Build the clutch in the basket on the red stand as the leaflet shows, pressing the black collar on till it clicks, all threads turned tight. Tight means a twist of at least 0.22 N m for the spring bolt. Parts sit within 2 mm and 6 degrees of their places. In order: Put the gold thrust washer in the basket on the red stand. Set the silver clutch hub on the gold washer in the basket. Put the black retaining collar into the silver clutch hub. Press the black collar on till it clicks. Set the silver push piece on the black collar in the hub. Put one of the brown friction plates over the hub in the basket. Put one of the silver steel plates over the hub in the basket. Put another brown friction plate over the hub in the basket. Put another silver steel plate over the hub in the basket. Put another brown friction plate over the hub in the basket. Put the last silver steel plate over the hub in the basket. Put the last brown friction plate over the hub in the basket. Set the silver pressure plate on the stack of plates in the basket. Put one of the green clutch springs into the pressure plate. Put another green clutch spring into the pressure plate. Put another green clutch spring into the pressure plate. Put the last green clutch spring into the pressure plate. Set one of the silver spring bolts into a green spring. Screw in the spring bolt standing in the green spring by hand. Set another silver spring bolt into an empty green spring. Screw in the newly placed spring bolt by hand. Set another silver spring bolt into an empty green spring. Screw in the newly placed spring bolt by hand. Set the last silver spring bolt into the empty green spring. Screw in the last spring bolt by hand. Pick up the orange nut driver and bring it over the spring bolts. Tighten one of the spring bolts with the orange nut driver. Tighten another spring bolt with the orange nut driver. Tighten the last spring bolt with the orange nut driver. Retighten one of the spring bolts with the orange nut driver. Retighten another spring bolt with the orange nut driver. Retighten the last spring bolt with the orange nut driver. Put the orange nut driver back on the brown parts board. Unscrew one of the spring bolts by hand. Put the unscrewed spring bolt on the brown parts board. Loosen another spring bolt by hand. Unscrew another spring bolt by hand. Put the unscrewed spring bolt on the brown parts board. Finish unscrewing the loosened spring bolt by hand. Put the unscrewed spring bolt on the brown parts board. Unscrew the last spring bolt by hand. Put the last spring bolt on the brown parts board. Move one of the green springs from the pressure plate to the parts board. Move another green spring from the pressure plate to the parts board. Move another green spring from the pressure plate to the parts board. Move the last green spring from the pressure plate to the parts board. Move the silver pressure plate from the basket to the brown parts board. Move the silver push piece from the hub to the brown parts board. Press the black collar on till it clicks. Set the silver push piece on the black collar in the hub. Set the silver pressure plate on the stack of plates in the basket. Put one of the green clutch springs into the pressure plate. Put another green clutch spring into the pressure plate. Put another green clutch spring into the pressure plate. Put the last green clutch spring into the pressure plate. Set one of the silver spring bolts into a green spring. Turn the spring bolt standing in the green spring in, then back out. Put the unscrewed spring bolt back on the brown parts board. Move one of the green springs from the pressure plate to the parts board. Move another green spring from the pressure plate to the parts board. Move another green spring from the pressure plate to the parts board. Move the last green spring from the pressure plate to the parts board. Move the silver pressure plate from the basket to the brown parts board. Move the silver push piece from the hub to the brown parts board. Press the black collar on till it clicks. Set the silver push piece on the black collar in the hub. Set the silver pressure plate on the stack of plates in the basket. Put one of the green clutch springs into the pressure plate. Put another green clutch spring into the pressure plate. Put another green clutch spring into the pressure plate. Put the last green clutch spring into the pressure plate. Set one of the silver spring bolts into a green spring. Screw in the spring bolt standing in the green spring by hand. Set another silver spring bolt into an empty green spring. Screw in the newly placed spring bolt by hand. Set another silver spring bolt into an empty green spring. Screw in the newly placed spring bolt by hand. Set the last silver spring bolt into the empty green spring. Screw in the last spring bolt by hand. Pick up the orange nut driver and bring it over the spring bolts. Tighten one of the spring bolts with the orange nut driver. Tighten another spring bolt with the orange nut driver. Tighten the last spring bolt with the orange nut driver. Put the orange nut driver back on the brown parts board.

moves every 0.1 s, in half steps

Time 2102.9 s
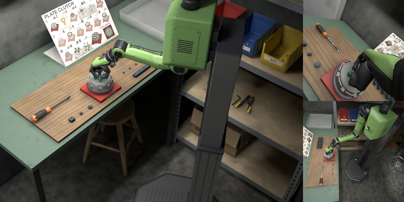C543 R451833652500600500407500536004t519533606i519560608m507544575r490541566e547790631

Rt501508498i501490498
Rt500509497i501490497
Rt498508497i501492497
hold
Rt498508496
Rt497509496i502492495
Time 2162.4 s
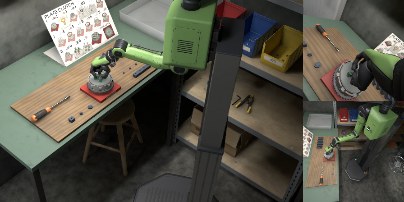C543 R451832652500600500407500536000t513536607i522555609m506543570r490541562e547790631

Rt497502499i503498499
Rt496500499i504500499
Rt495498500i503503500
Rt498497500i502504500
Rt503497500i498504500
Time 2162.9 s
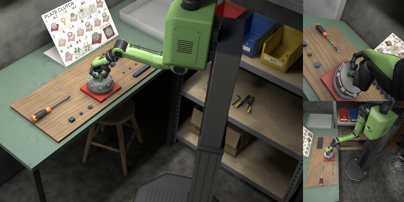C543 R451833652500600500407500536000t508535607i528556608m506543570r490541562e547790631

Rt508497500i493504500
Rt509497500i491503500
Rt507499500i494500500
Rt504503499i498495499
Rt501508498i501491498
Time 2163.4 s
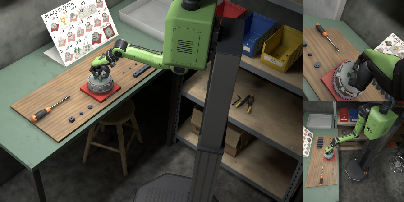C543 R451833652500600500407500536003t519533606i519558608m506543570r490541562e547790631

Rt500510497i501490497
Rt498508497i501492497
hold
Rt498508496
Rt498509496i502491496
hold
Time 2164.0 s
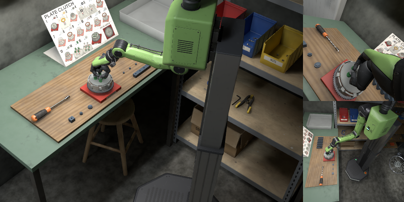C543 R451832652500600500407500536000t516535607i519556609m506543570r490541562e547790631

Ri503491496
Rt499510496
hold
Rt500510496i498492495
Rt497500499i502500499
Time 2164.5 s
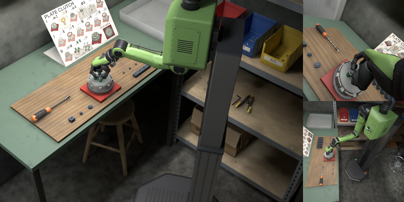C543 R451832652500600500407500536000t512537607i524554609m506543570r490541562e547790631

Rt495498499i503502499
Ri503503499
Rt501497500i500504500
Rt506497500i495504500
Rt509497500i492504500
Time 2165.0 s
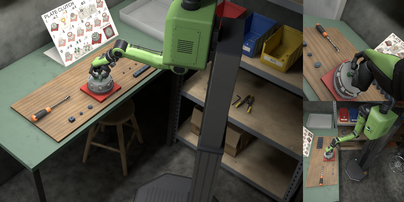C543 R451833652500600500407500536002t512534606i524559608m506543570r490541562e547790631

Rt508498500i493502500
Rt505501499i496498499
Rt502505498i500493498
Rt501509497i502489497
Rt499508498
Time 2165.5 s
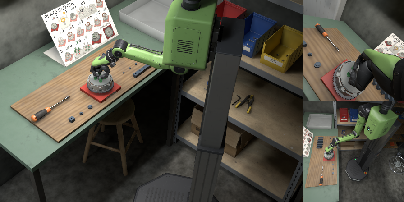C543 R451832652500600500407500536000t519534606i519556608m506543570r490541562e547790631

Ri501492497
Rt498509496
Ri501492496
Rt499509496
Rt499509496
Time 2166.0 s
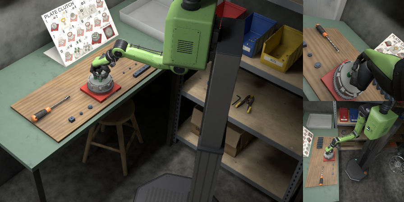C543 R451832652500600500407500536000t515535607i520555608m506543570r490541562e547790631

Rt499510496i501492496
hold
Ri501491496
Rt496502500i504498500
Rt494499499i505500499
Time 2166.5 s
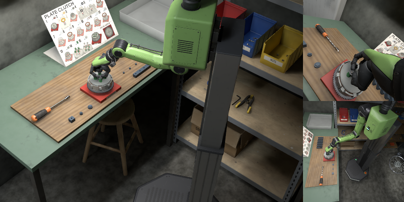C543 R451832652500600500407500536000t512537607i525553608m506543570r490541562e547790631

Rt494498499i503503499
Rt498497500i501504500
Rt504497500i497505500
Rt509498500i493504500
Rt510498500i492503500
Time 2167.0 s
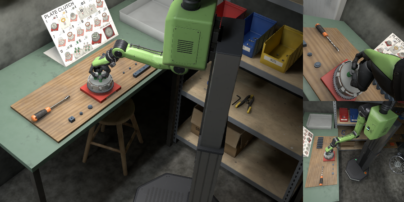C543 R451833652500600500407500536003t515533606i522560608m506543570r490541562e547790631

Rt506500500i494499500
Rt502504499i498494499
Rt501508497i501490497
Rt501509497i502490497
Rt499508497
Rt498508497
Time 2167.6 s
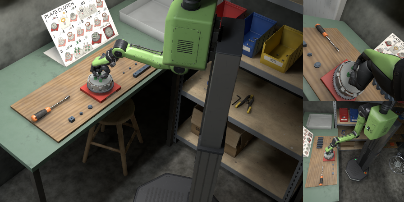C543 R451832652500600500407500536000t518535607i519556608m506543570r490541562e547790631

Rt498509496
Rt498509496i502492496
Rt498509496
Rt498510496i501491496
hold
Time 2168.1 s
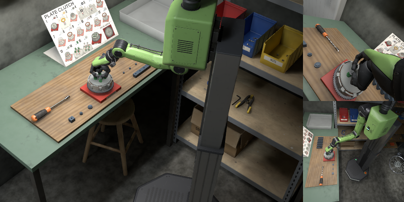C543 R451832652500600500407500536000t514536607i522555609m506543570r490541562e547790631

Rt500510496i499491495
hold
Rt496500499i503500499
Rt495498499i504502499
Ri503503499
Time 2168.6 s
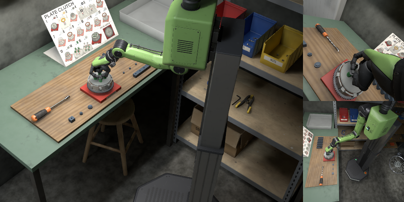C543 R451833652500600500407500536000t509536606i527555608m506543570r490541562e547790631

Rt501497500i499504500
Rt507497499i494505500
Rt510497500i492504501
Rt508499500i494501500
Rt504502499i497496499
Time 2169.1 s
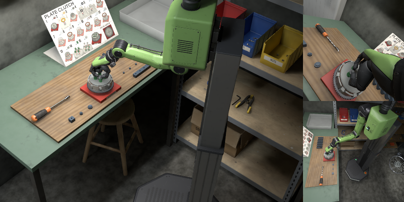C543 R451833652500600500407500536004t518533606i519560608m506543570r490541562e547790631

Rt501506498i500492497
Rt500509497i501490497
Rt499508498i501492498
Ri501492497
Rt499508497i502492496
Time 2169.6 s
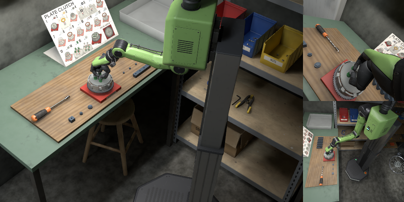C543 R451832652500600500407500536000t518535607i519556608m506543570r490541562e547790631

Rt498509496
hold
Rt498510496i502491496
hold
Rt499510496
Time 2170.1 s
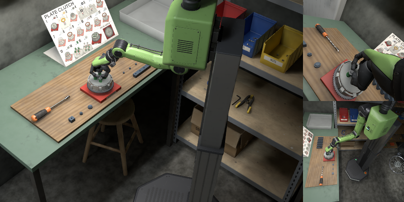C543 R451832652500600500407500536000t513536607i524554609m506543570r490541562e547790631

Ri498492495
Rt497501499i501500499
Rt496498499i503502499
Ri502503500
Rt500497500i501504500
